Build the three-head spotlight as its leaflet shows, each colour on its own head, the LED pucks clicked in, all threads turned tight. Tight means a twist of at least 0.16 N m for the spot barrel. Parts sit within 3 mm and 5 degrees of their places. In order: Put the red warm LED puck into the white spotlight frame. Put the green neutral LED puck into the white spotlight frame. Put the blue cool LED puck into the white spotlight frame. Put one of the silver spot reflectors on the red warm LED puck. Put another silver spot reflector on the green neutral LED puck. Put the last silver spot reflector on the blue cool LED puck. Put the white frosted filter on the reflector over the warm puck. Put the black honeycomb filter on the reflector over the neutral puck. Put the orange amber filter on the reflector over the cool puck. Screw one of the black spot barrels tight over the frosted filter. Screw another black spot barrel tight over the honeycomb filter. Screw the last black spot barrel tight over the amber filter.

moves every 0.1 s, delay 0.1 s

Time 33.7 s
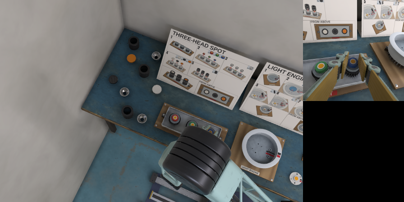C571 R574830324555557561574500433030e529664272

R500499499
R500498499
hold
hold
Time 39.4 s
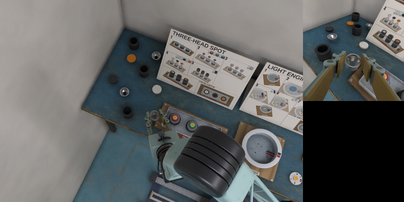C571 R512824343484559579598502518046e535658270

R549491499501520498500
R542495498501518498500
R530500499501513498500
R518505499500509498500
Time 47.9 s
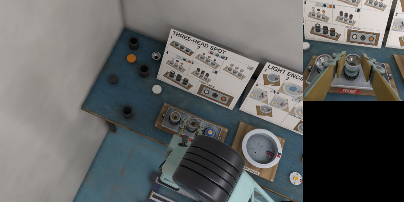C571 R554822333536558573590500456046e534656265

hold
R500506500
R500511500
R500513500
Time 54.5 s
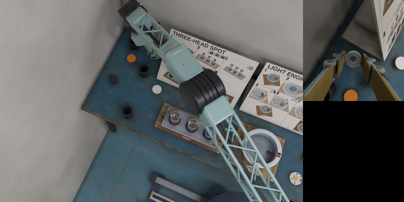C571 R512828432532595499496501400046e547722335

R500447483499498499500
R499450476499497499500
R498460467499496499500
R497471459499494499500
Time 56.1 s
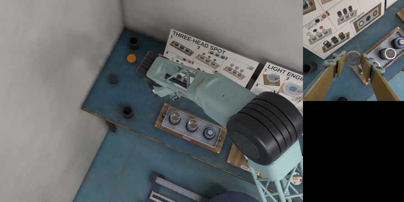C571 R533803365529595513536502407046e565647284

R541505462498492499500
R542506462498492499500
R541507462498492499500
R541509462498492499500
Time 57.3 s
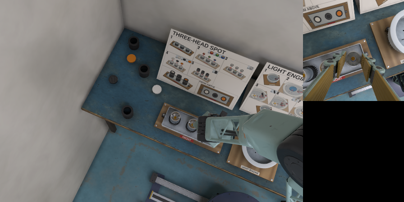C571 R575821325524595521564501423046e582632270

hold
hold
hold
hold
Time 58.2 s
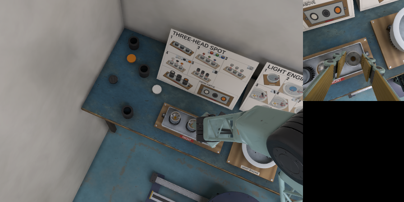C571 R575826325525595520564500423046e579635274

R500503500
hold
hold
hold
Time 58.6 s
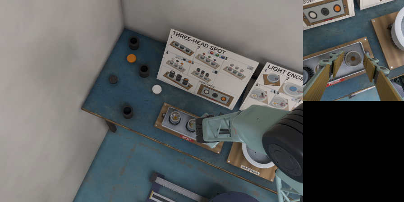C571 R575827325524595520563500423061e578636276

hold
hold
R499490501500499499500
R497480503501498499500
R489472509502496497500
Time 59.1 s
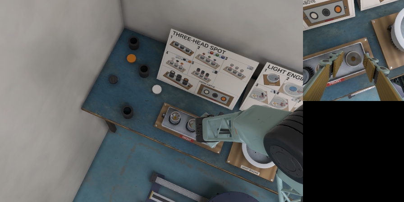C571 R574825325525595521564500423061e578635275

R480473518503492495509
R469481528505489492500
R463490535508487490500
R458502539509485490500
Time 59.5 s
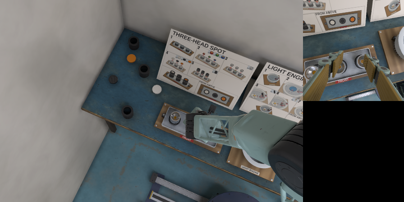C571 R566815334529591529573498432069e577632268

R457507539511485491500
R458511539512485492500
R457512539513485493500
R457513539513485494500
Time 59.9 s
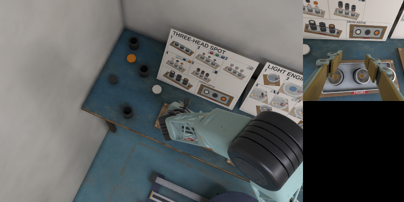C571 R549818350533583545585495447070e561642273

R457513539513486496500
R457514538514486497500
R458514538514486498500
R458517537514486499500
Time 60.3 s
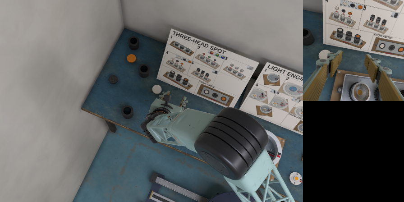C571 R532824366529572563593495462070e547654279

R460520536513487500500
R464526531512487501500
R470529525510489502500
R480526516507492502500
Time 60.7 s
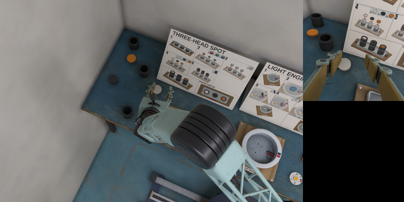C571 R517833380520562576597498477070e535669286

R490519508
R497510502
hold
R500501499
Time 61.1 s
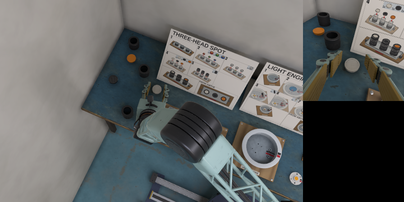C571 R513839384516558580598500481070e529678291

hold
R500501500
hold
R500502500
R500506500
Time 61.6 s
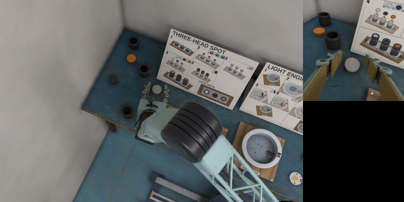C571 R513839383515558580598500482070e529678291

R499508500
R499508500
R500505500500500500460
R500503500500500500460
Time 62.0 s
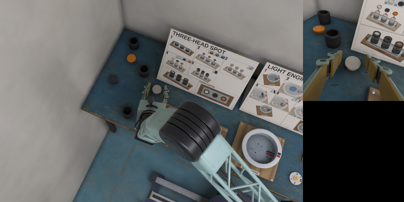C571 R513842383515558580598500482070e528681292

R500501500500500500460
R500501500500500500460
R500500500500500500490
R500500500500500500490
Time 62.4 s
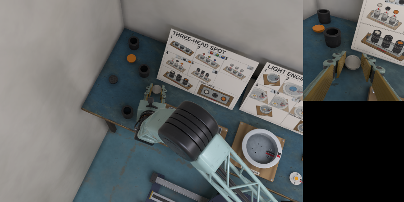C571 R513843383515558580598500482046e528681292

R500500500500500500490
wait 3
R500492499
R501482497
R505469491
R509463484
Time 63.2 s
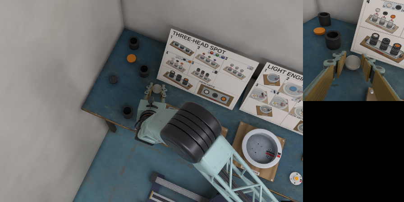C571 R513838382515558580598500482046e529679291

R513462475
R518467467
R522475460
R524482457
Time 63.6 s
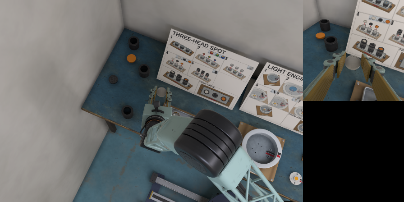C571 R519823371513558580599501483046e536664281

R524487455
R524490455
R523493457
R521497462
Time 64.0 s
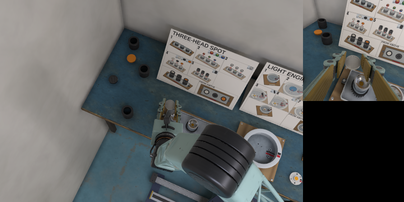C571 R528818352513558581599501483046e539654270

R515502474
R509506485
R504506494
hold
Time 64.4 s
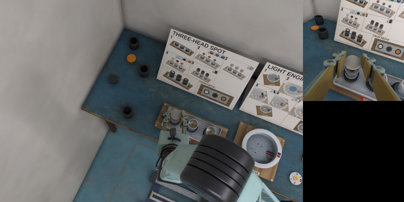C571 R534818342514558580598500482046e538652264

hold
hold
hold
R500505500
R500510499
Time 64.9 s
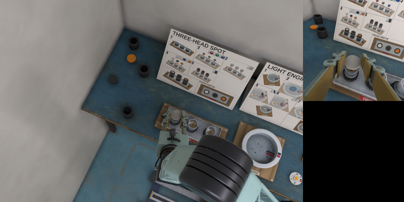C571 R534818342515558580598500481046e537653264

R500512500
R500509500500499500514
R500505500
hold
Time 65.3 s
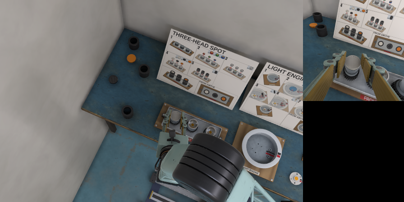C571 R534822342515558580598500482047e534656266

R500500500
hold
hold
hold
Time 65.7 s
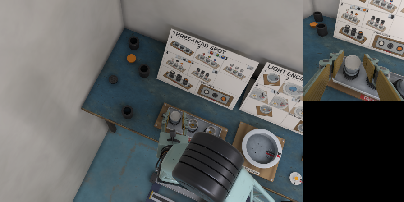C571 R534823342514558580598500482061e534657266

R497492502
R492484505500500500509
R480482514500499500500
R467487523
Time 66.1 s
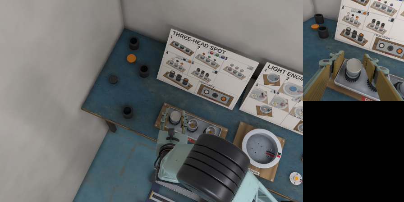C571 R532819343514558580598500482061e536654265

R458496530500498500500
R454502532501497501500
R452508533501497501500
R452511533501496501500
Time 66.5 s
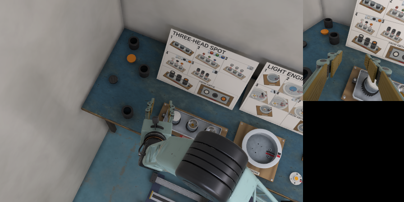C571 R514818356513558580599499484070e535655267

R453513533501496501500
R454515533501495501500
R453515532
R453515532502495502500
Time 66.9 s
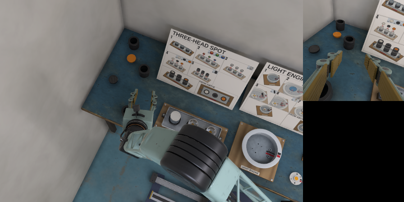C571 R495823370512558580599498487070e528666273

R453515532502495502500
R454515533501495502500
R454516533501495502500
R455517532
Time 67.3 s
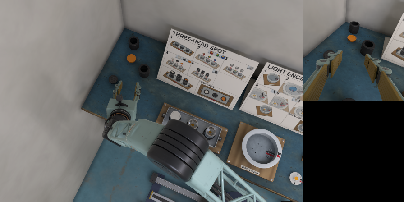C571 R476829384509558581599499490070e520678279

R456518530502495502500
R461518527
R472516520
R483513512501496501500
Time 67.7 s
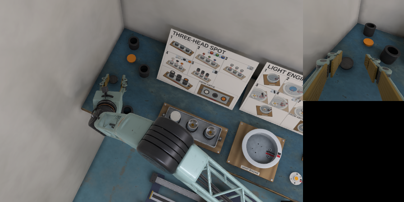C571 R459837396507558581600499492070e513693285

R493506505
hold
hold
R500501500501499501500
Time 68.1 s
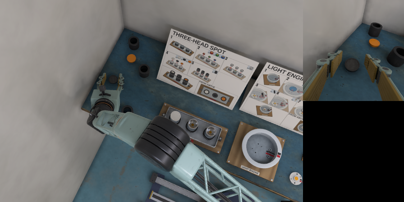C571 R456839398504557582600499495070e512697287

hold
hold
R500503500
R500507499
